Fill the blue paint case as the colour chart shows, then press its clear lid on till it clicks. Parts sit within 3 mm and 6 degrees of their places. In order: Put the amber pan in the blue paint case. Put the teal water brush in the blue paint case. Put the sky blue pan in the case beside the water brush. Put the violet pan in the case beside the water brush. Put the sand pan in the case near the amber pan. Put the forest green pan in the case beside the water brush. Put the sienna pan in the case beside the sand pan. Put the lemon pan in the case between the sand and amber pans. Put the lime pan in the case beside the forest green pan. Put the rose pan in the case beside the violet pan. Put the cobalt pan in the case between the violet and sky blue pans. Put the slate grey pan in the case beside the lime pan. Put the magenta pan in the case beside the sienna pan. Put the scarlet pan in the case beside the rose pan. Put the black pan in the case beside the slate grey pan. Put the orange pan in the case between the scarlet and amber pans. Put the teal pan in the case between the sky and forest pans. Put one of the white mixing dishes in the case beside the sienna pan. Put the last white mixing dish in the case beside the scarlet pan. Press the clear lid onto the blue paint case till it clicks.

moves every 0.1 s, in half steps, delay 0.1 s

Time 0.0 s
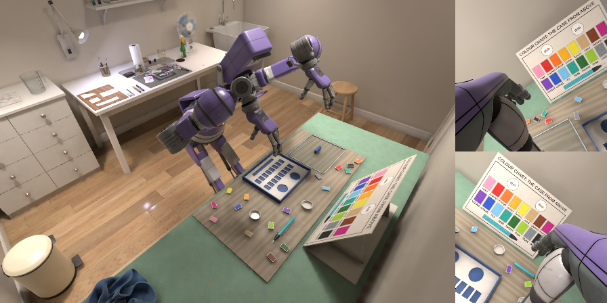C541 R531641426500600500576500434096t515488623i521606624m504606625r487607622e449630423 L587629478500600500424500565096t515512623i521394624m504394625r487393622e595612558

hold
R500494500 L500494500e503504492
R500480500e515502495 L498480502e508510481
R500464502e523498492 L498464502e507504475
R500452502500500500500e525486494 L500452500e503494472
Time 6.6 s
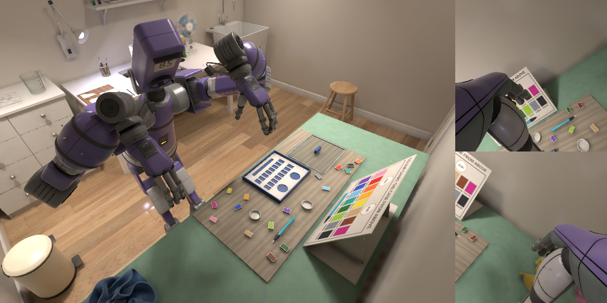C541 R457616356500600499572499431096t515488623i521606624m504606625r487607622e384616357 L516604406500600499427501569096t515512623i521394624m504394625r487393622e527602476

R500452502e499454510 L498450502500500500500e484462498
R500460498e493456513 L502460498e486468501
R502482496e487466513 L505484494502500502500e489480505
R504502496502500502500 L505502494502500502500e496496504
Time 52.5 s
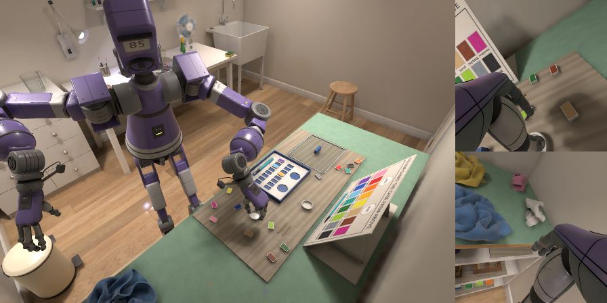C541 R357666355500600500510500401096t515488623i521606624m504606625r487607622e301599430 L519697385500600500420500561021t515478624i515428626m506457574r490460566e528643474

L473508447
L483512466
L494512483
L498510496
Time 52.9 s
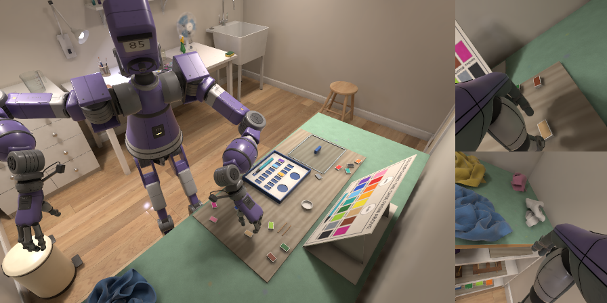C541 R357666354500600500510500401096t515488623i521606624m504606625r487607622e301599430 L514699375500600500420500560021t515478624i515428626m506457574r490460566e521646461

hold
hold
L500500500
L500500500500498500500
hold
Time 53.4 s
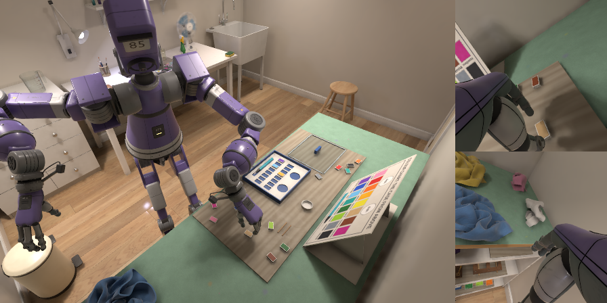C541 R357666355500600500510500401096t515488623i521606624m504606625r487607622e301599430 L514700375500600500420500560021t515478624i515428626m506457574r490460566e520646461

hold
L500518498
L500532498500500502500
L500534500
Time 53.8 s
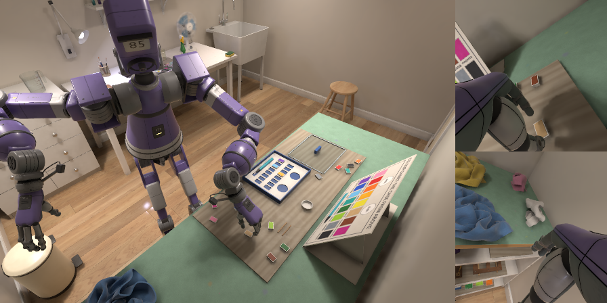C541 R357666355500600500510500401096t515488623i521606624m504606625r487607622e301599430 L514702375500600500419500559021t515478624i515428626m506457574r490460566e520647461

L502524500
L500514500
L500506500
hold
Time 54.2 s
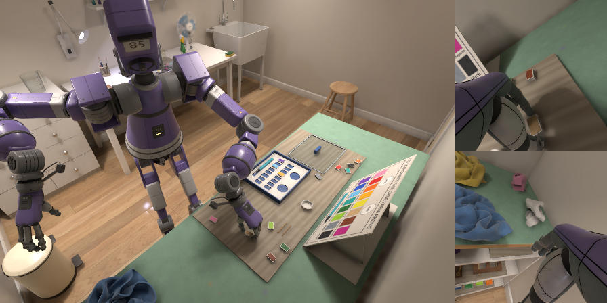C541 R357666355500600500510500401096t515488623i521606624m504606625r487607622e301599430 L514707375499600500419499559021t515478624i515428626m506457574r490460566e519649461

hold
Lt501497500i500503500
Lt501495500i500506500
hold
Lt500495500i500506500
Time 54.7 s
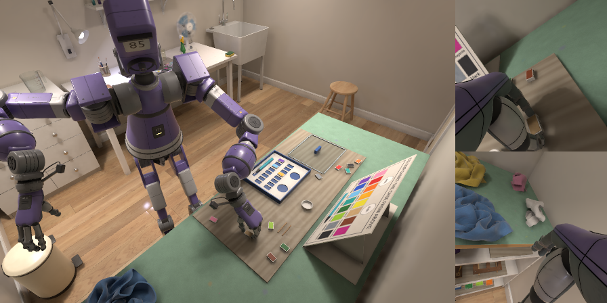C541 R357666355500600500510500401096t515488623i521606624m504606625r487607622e301599430 L514707375500600500419500559016t515475624i515431626m507457574r490460566e519649461

Lt500499499i500503499
Lt500494498i501507498m500500498r500500499
L500498500t500493498i501508498m500500497r500500497
L500486500e506488499
L502472502m500500497r500500497
